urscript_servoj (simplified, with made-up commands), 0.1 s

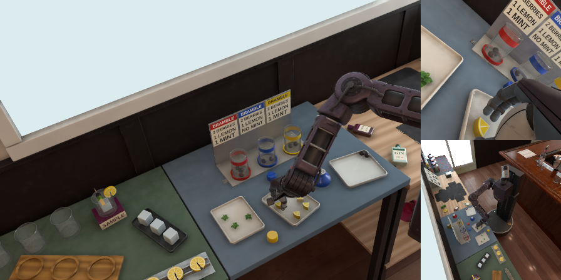R joints 93 -1 -126 95 -122 76 -46, 480 53 27, 0 0 -100, 91 -41 0, 29, tips 13 19 104, 20 60 105, 5 60 105, -8 34 56, -18 33 50. Torso joints 551. Base. Camera -58 633 966, 63 -44 -64, -66 -74 -14
servoj([1.6233, -0.0235, -2.1985, 1.6613, -2.1379, 1.3351, -0.8082])
rq_move(164)
set_thumb([0.013, 0.019, 0.104])
set_index([0.020, 0.060, 0.105])
set_middle([0.005, 0.060, 0.105])
set_ring([-0.008, 0.034, 0.056])
set_little([-0.018, 0.033, 0.050])
set_torso([0.551])
set_base([0.000, 0.000, 0.0000])

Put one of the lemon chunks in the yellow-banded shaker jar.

servoj([1.6107, -0.0293, -2.2084, 1.6502, -2.1486, 1.3276, -0.8032])
set_thumb([0.013, 0.019, 0.105])
set_torso([0.549])
set_base([0.000, 0.000, 0.0001])
